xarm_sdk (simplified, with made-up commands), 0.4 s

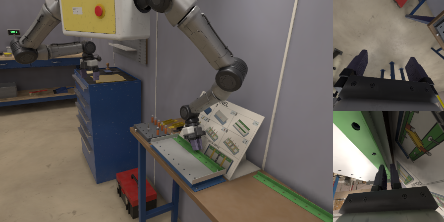R 239 -320 59, -24 -41 -88, 87 -50 0, 12. L 264 411 291, 0 0 -100, 0 -100 0, 94. Base. Camera -724 -710 625, 81 48 -35, 52 -85 3
right.set_servo_cartesian([239.2, -319.6, 58.6, -179.9, 28.6, 60.2])
right.set_gripper_position(111)
left.set_servo_cartesian([264.5, 410.7, 290.5, 180.0, 0.0, 0.0])
left.set_gripper_position(850)
base.move(0.0, 0.0, 0.0)

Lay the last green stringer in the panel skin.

right.set_servo_cartesian([239.5, -319.5, 88.1, -179.8, 27.0, 60.2])
left.set_servo_cartesian([264.5, 410.6, 290.5, 180.0, 0.0, 0.0])
